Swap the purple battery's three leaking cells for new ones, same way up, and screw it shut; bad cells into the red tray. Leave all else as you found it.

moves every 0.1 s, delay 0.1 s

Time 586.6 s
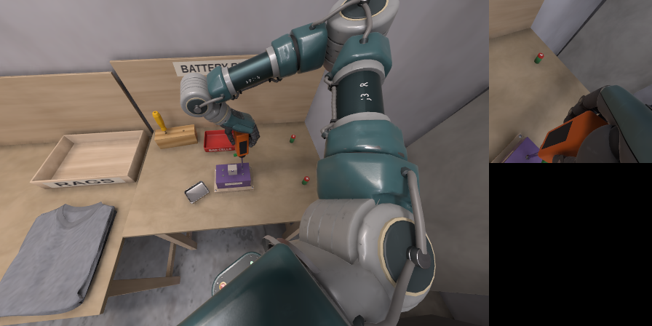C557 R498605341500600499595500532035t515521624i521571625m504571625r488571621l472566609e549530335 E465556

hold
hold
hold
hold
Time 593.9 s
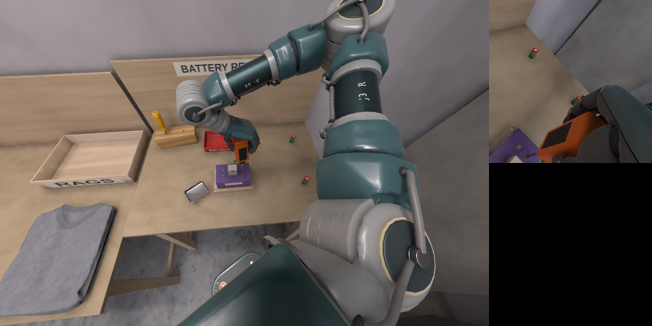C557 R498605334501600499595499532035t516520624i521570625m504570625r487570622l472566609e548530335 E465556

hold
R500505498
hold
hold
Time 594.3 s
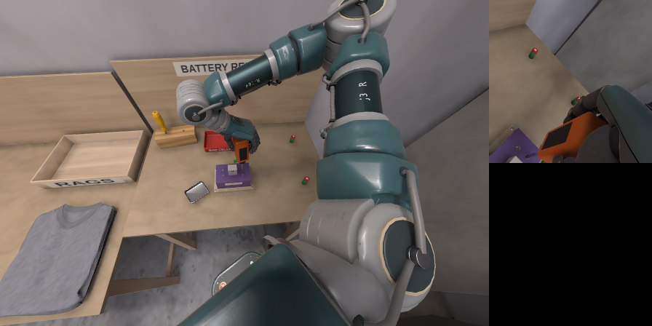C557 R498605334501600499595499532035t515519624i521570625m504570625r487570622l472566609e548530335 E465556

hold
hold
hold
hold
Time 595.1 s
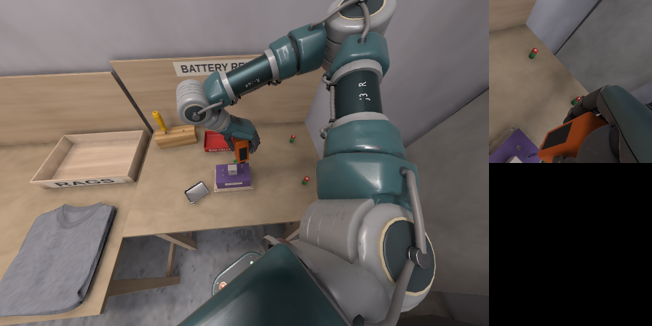C557 R498605334501600499595499533035t515519624i521570625m504570625r487570622l472566609e548529335 E465556

hold
hold
hold
hold
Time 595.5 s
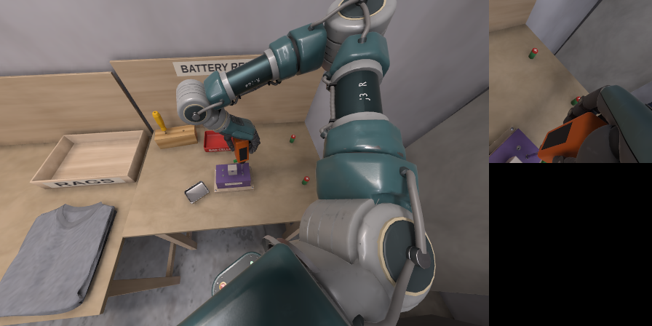C557 R498605334501600499595499532035t515519624i521570625m504570625r487570622l472566609e548529335 E465556

hold
Rm501486496r501493498
hold
hold
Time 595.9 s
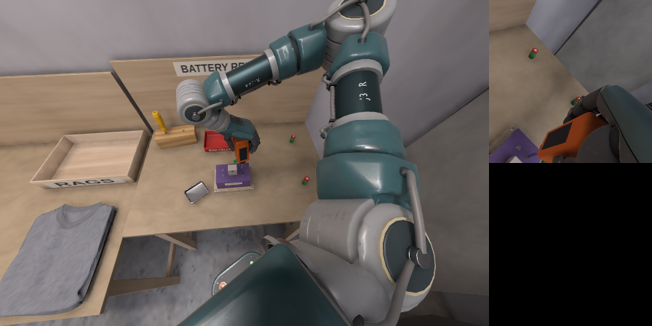C557 R498605334501600499595499533036t515519624i521570625m504570625r487570622l472566609e548529335 E465556

hold
R500499498
R500494498
R500491498
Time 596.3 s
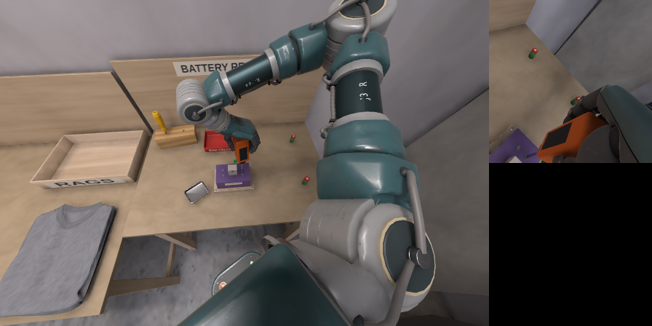C557 R498604333501600498595499532036t515519624i521570625m505570626r487570622l472566609e548529335 E465556

R499489496e500488496
R496492490e494485496
R490496485500500500500e486487498
R478498480
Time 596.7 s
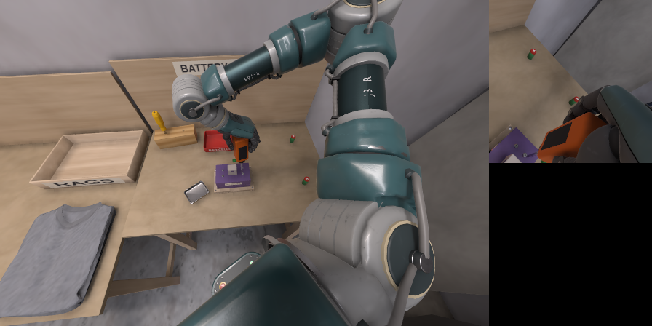C557 R497601331501600498595500533036t515519624i521570625m505570626r487570622l472566609e547525334 E465556

R468499480
R462499493
R463500508499500501500
R474503514
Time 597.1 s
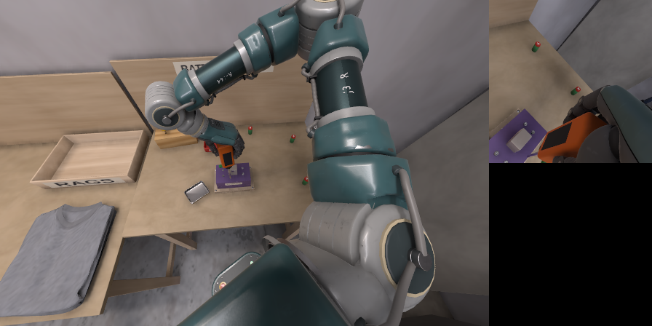C557 R482601328501600498595500532036t514519624i521570625m505570626r487570622l472566609e531524335 E465556

R487505511
R496503505
hold
R499499499
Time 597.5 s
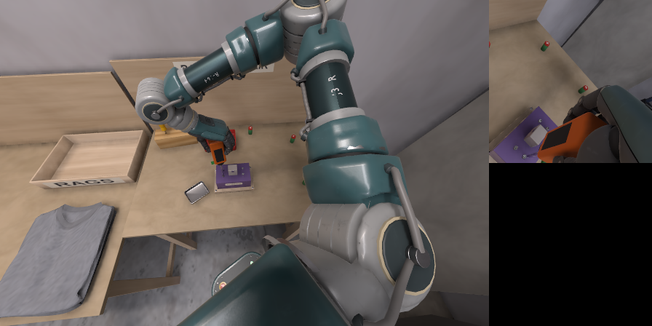C557 R479603331500600497595501532036t514519624i521570625m505570626r487570622l472566609e528525335 E465556

hold
hold
R500500499t503543483i499478493m500486495
R499500500
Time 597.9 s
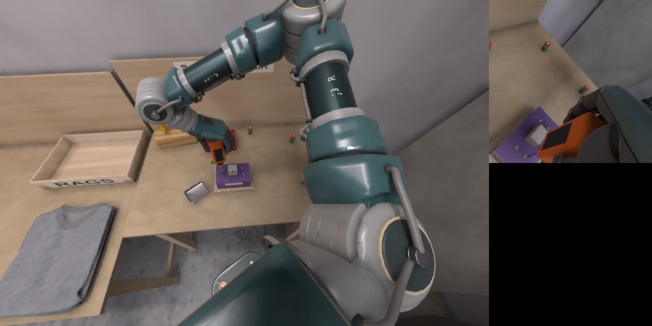C557 R478603332500600497595501533036t514519624i521570625m505570626r487570622l472566609e528525335 E465556

R499500500
R499501499
R500503498
R500504498
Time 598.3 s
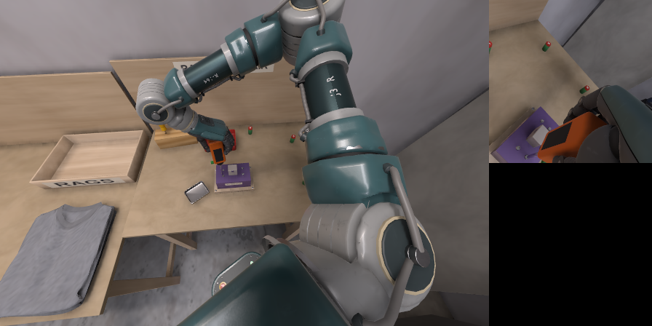C557 R478605332500600497595501533036t515520624i520570625m504570626r487570622l472566609e528526335 E465556

R500505498
R500506498
hold
hold
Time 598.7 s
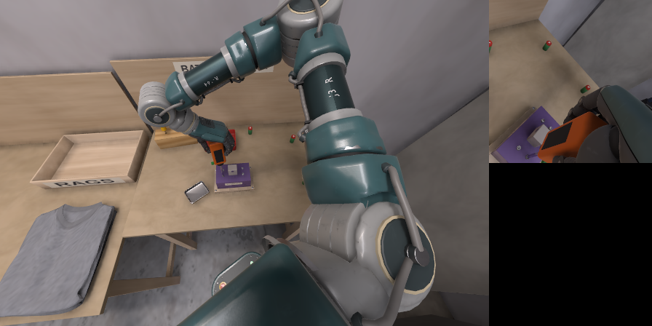C557 R478606332500600498595500533036t515520624i520570625m504570625r487570622l472566609e527527336 E465556

hold
hold
hold
hold
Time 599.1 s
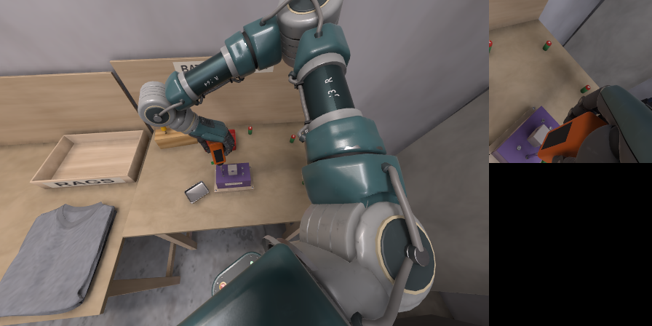C557 R478606333500600497595500533036t515520624i520570625m504570625r487570622l472566609e527527336 E465556

hold
hold
hold
R500504498
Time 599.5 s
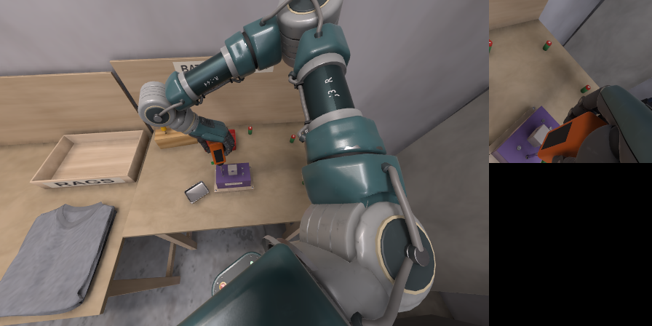C557 R478606333500600497595500533036t515520624i520570625m504570625r487570622l472566609e527527336 E465556

hold
hold
hold
hold
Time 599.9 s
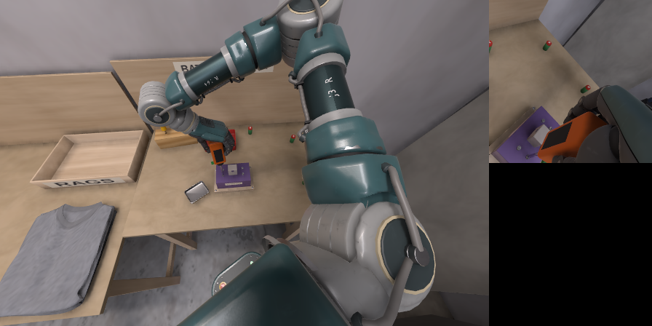C557 R478606333500600497595500533036t515520624i520570625m504570625r487570622l472566609e527527336 E465556

hold
hold
R500504498
hold
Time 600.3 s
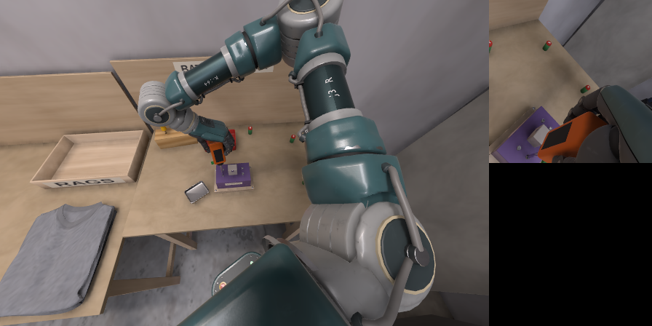C557 R478605333500600497595500533036t515520624i520570625m504570625r487570622l472566609e527527336 E465556

hold
hold
hold
hold
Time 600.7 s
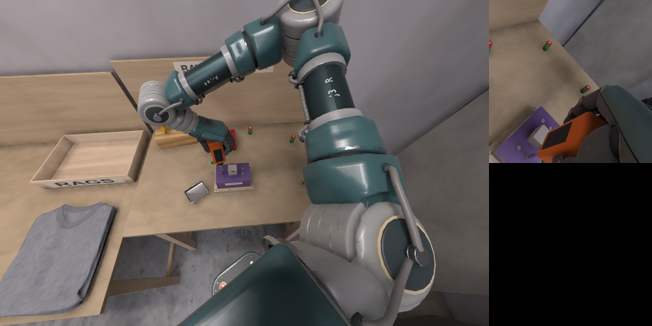C557 R478605333500600497595500533036t515520624i520570625m504570625r487570622l472566609e527527336 E465556

hold
R500505498
hold
hold
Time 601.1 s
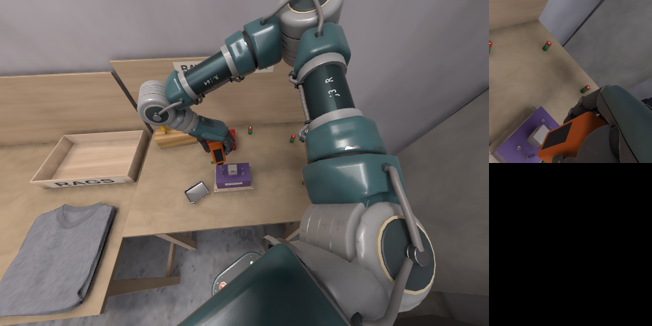C557 R478605333500600497595500533035t515519624i520570625m504570625r487570622l472566609e527526336 E465556

hold
hold
hold
hold
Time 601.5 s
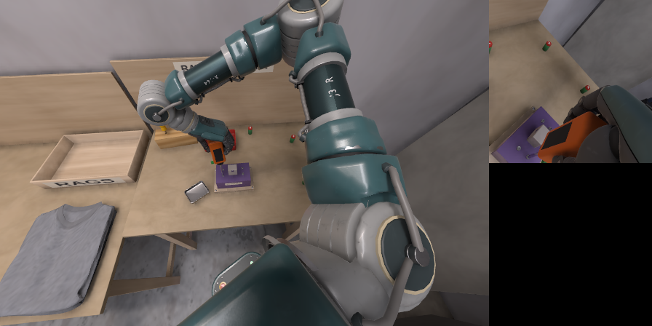C557 R478605333500600498595500533035t515519624i520570625m504570625r487570621l472566609e527526336 E465556

hold
R500505498t501543483
hold
hold
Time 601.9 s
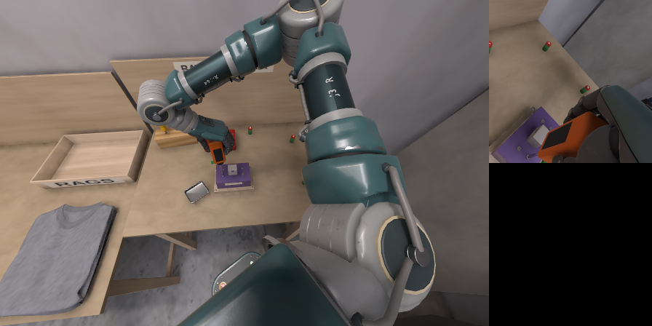C557 R478605333500600497595500533036t515519624i520570625m504570625r487570621l472566609e527526336 E465556

R500504497
hold
hold
hold
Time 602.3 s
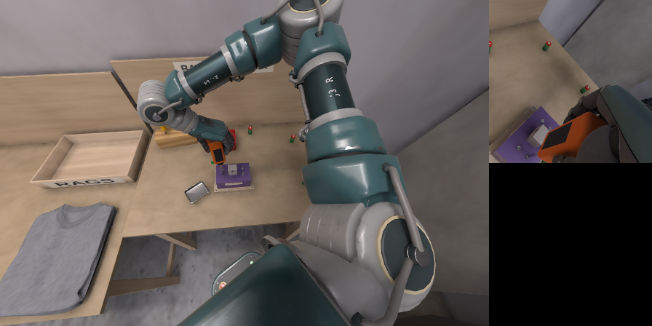C557 R478605332500600497595500533036t515519624i520570625m504570625r487570622l472566609e527526336 E465556

hold
hold
R500505498
hold
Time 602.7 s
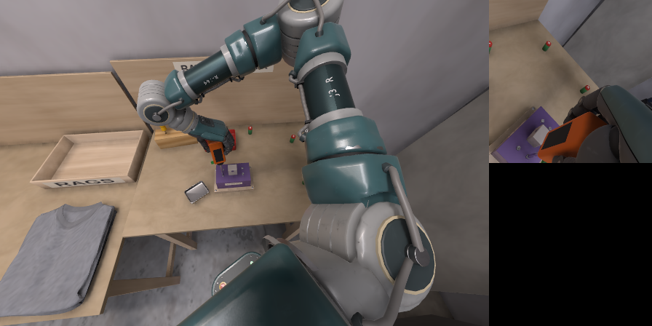C557 R478605332500600498595500533036t515519624i520570625m504570625r487570621l472566609e527526336 E465556

hold
hold
R500499498
R500493498
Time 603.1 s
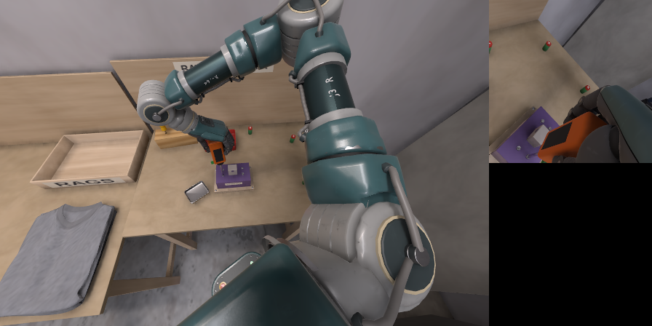C557 R478605332501600497595500533036t515519624i520570625m504570625r487570622l472566609e528526335 E465556

R500490498e502493498
R500489498e501488496
R499493504e499487495
R498496512e499493497
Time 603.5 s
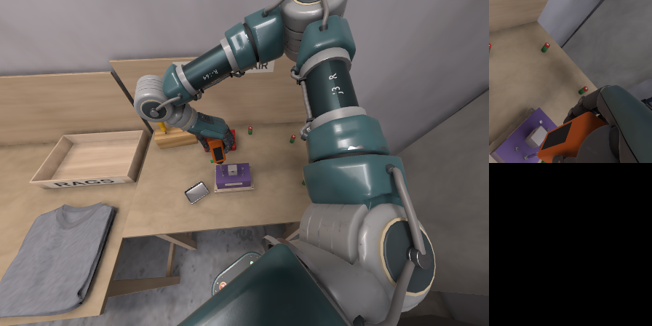C557 R478602333500600497595501533036t515520624i520570625m504570626r487570622l472566609e528522334 E465556

R498501515e499500500
R498504513501500500500
R499504507
hold
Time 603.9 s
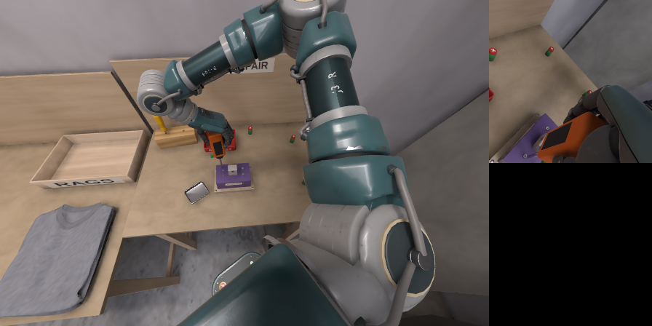C557 R478603338501600498594500533036t515520624i520570625m504570626r487570622l472566609e527522333 E465556

hold
hold
R500500499
R500501499
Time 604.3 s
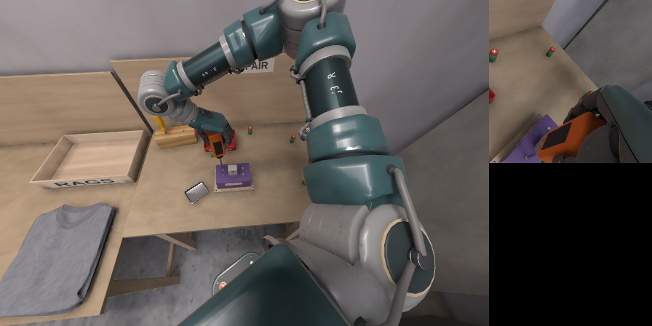C557 R478603339500600498594500533036t515520624i520570625m504570626r487570622l472566609e527523334 E465556

R500503499
R500505498
R500506498
R500506498
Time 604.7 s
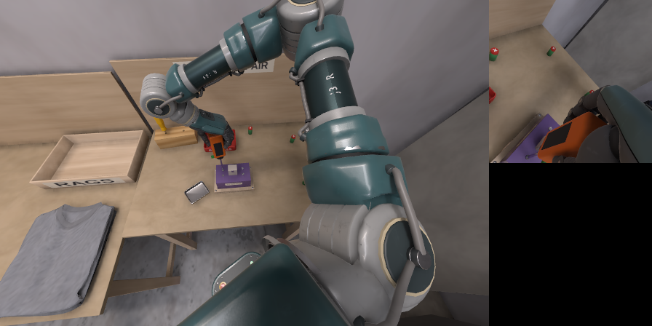C557 R478606339500600498595500533036t515520624i520570625m504570625r487570622l472566609e527524334 E465556

R500504498
hold
hold
hold
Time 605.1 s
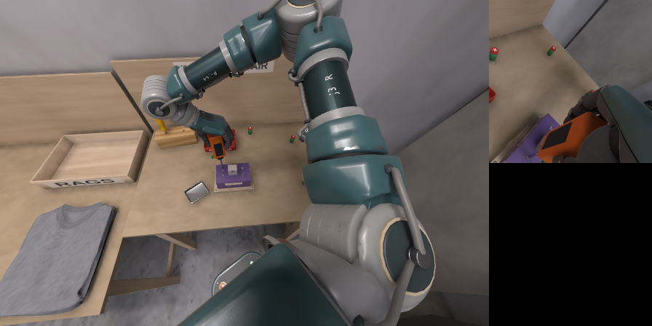C557 R478606339500600498595500533036t515520624i520570625m504570625r487570622l472566609e527524335 E465556

hold
hold
R500505498
hold
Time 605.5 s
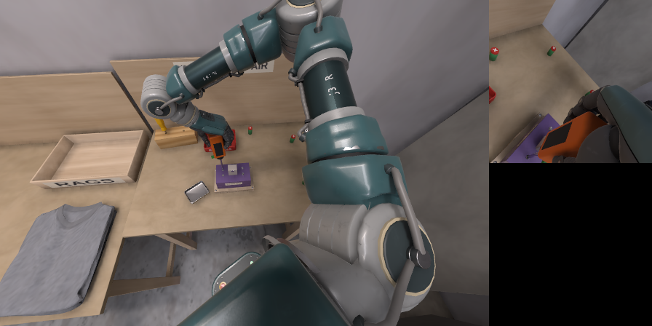C557 R478606339500600498595500533036t515520624i520570625m504570625r487570622l472566609e527524335 E465556

R500504498
hold
hold
R500505498
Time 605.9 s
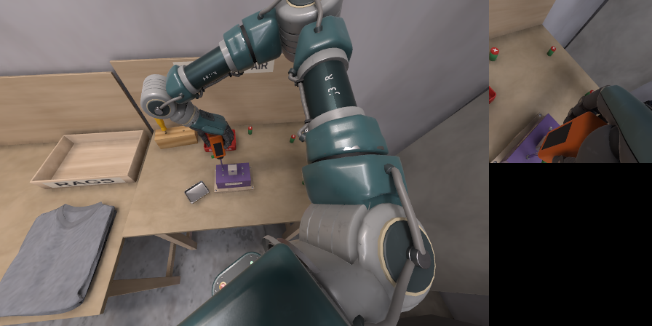C557 R477605339501600498595500533036t515519624i520570625m504570625r487570622l472566609e527524335 E465556

R500505498
hold
R500505498
hold
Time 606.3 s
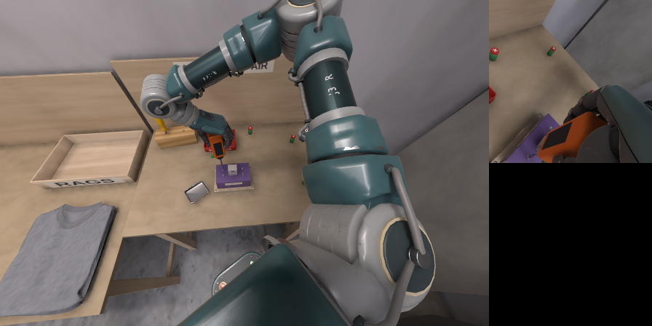C557 R477605339501600498595500533036t515519624i520570625m504570625r487570622l472566609e527524335 E465556

R500504498
hold
hold
hold
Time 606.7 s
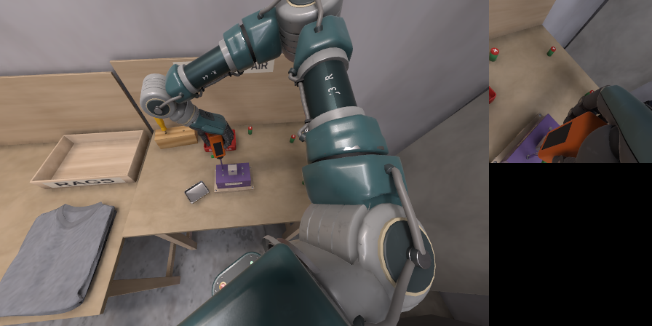C557 R477605339501600498595500533036t515519624i520570625m504570625r487570622l472566609e527524335 E465556

hold
Rt500543483
hold
hold
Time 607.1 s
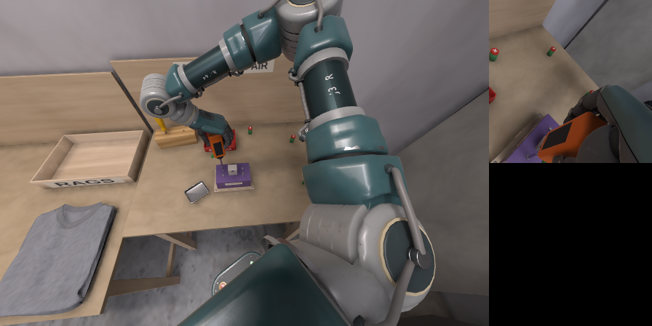C557 R477605339501600498595500533036t515519624i520570625m504570625r487570622l472566609e527524335 E465556

hold
hold
hold
hold
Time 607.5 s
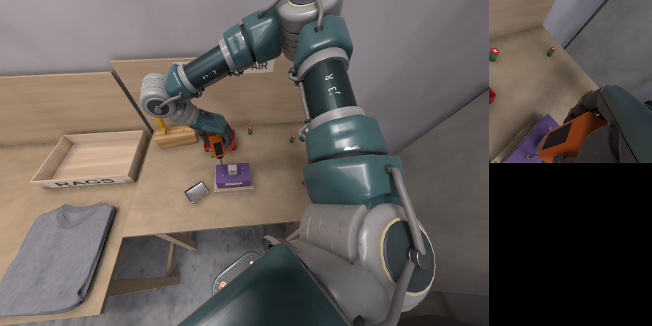C557 R477605339501600498595500533036t514519624i520570625m504570625r487570622l472566609e527524335 E465556

hold
hold
R500505498
hold
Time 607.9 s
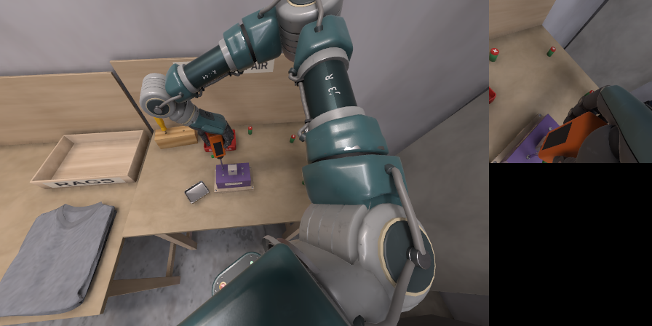C557 R477605339501600498595500533036t514519624i520570625m504570625r487570622l472566609e527524335 E465556

hold
hold
hold
hold
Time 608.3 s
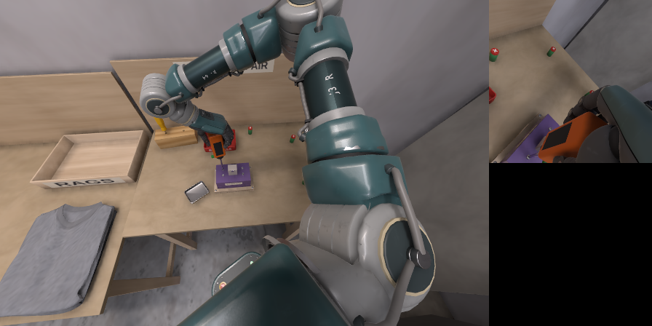C557 R477605339501600498595500533036t514520624i520570625m504570625r487570622l472566609e527524335 E465556

hold
hold
hold
hold
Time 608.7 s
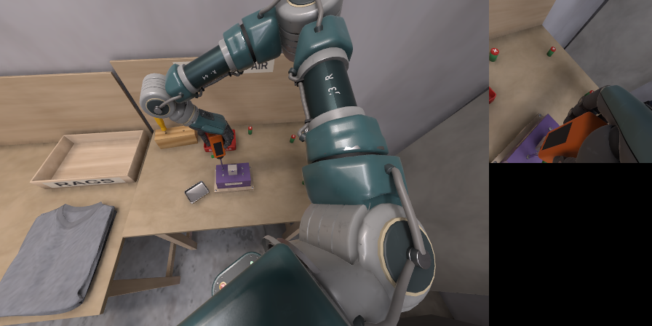C557 R477605339501600498595500533036t514520624i520570625m504570625r487570622l472566609e527524335 E465556

R500499498
R500493498
R500490498
R500489498
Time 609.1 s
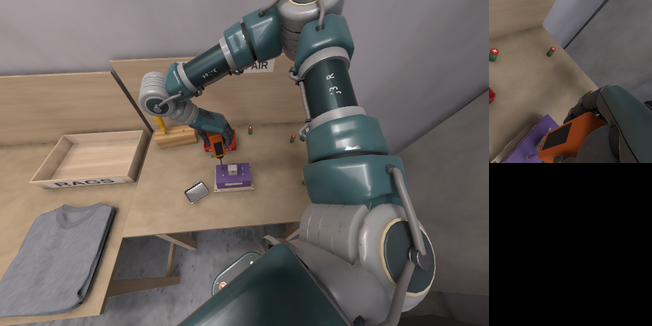C557 R478603339501600498594500533036t514520624i520570625m504571626r487571622l472566609e528523334 E465556

R498492500500498500500t502543484m500486495
R493494504500495500500
R484497515500488500500
R473498525500480500500
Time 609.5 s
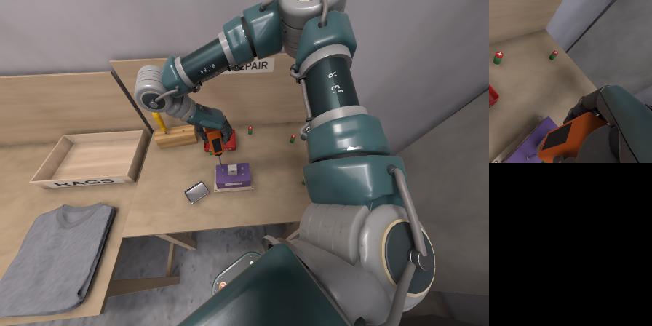C557 R476601341501600498593500537036t514519624i520570625m503570626r487570622l472566609e527522334 E465556

R463499536500472500500
R455499543501466501500e479503498
R452498547501463501500e480504498
R452497548501462501500e481507499
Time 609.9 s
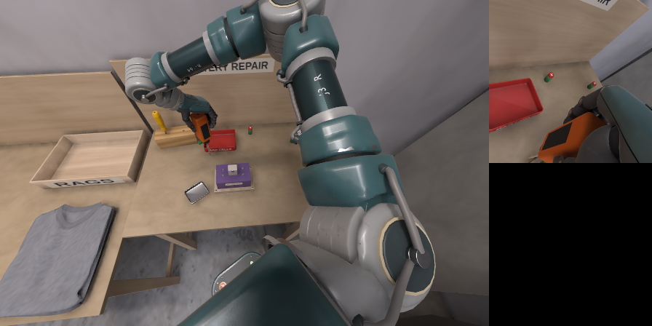C557 R458601359501600498565501576036t514519624i520570625m503570626r487570622l472566609e518523333 E465556

R452498549501463501500e483511500
R452498549501463501500e482515501
R451498548501462502500e481518501
R453498546501463502500
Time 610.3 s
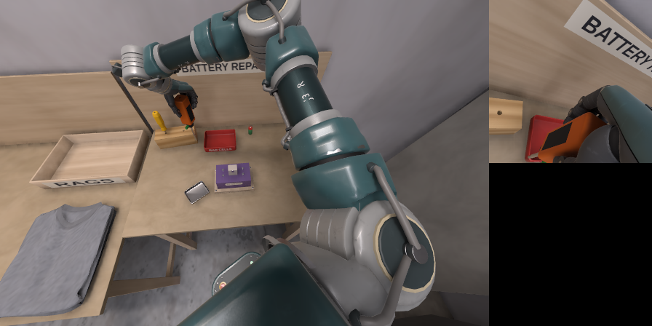C557 R438601379502600498518502598036t514519624i520570625m503570626r487570622l472566609e511529333 E465556

R460498539502469502500
R469499530502476501500
R481503518501485501500t503543483i500477492
R490507508501492501500
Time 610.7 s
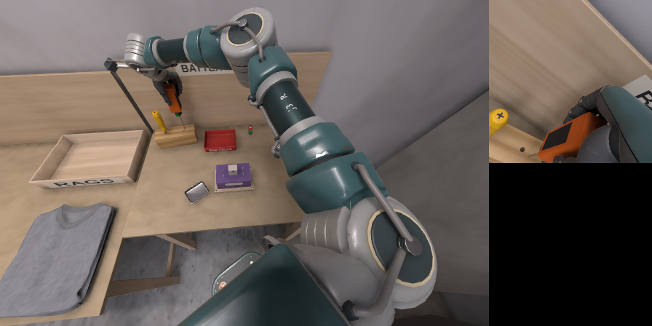C557 R425602393502600499482501598036t514519624i520570625m503570626r487570622l472566609e503537332 E465556

R496505501
hold
hold
hold
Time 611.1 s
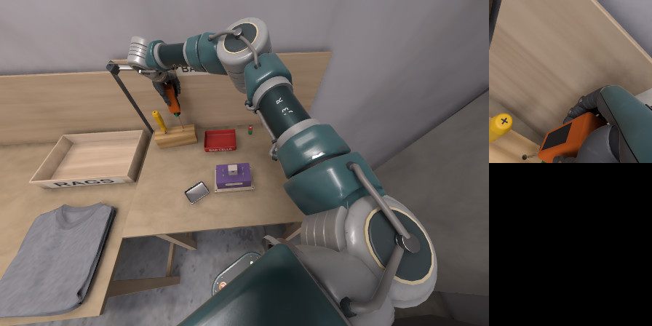C557 R424604394501600500480501598036t514519624i521570625m503570626r487570622l472566609e502538332 E465556

hold
R499500498
R497502497500501500500
R497504497
R499506497
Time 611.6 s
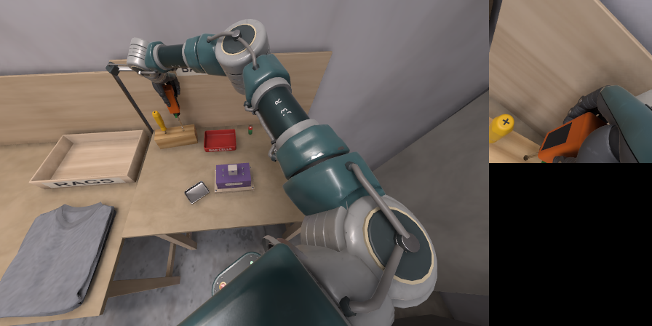C557 R423605393501600500481501598036t514519624i521570625m503570626r487570622l472566609e502539332 E465556

R501510498
R501514498
R500519499
R500521499
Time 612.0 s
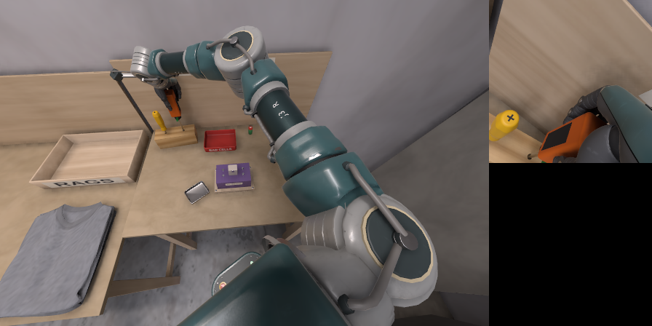C557 R423610393501600499481501598036t514519624i521570625m503570626r487570622l472566609e501541332 E465556

R500522498
R500519497
R500515497
R500509498
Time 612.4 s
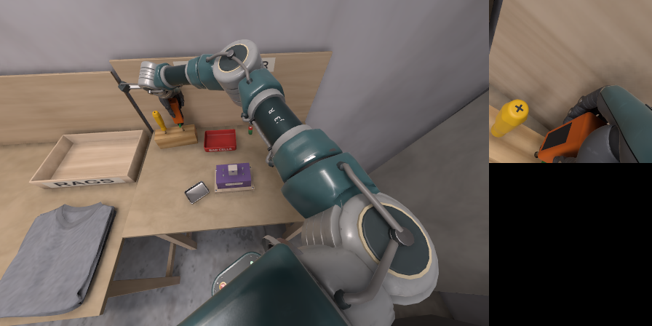C557 R423620393501600499481501598036t514519624i521570625m503570626r487570622l472566609e500547332 E465556

R500504498
Rt504543484
hold
hold
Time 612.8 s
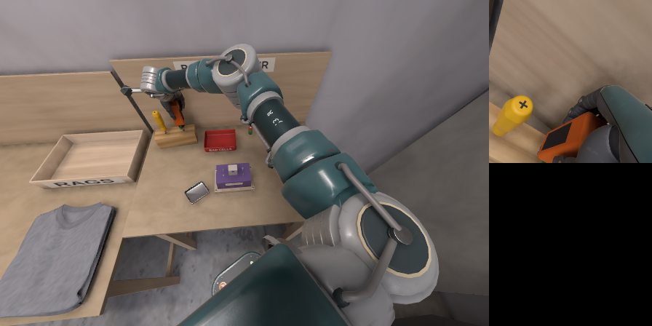C557 R423622393501600499481501598036t515519624i521570625m503570626r487570622l472566609e499548332 E465556

hold
hold
R501497498
hold
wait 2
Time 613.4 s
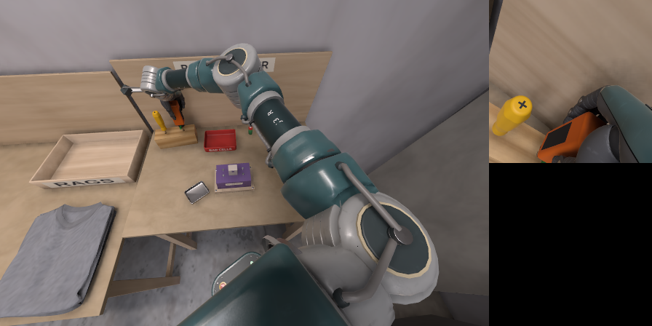C557 R423622393501600499481501598036t515519624i521570625m503570626r487570622l472566609e499548332 E465556

Rt502534490i500483495m501489496r501495499
Rt500512498i500494499m500496499r500498500
Rt500499500i500501500m500501500r500501500l500501500
R500497498t500499500l500502500
R500491498t500499500i500502500m500502500r500502500l500503500
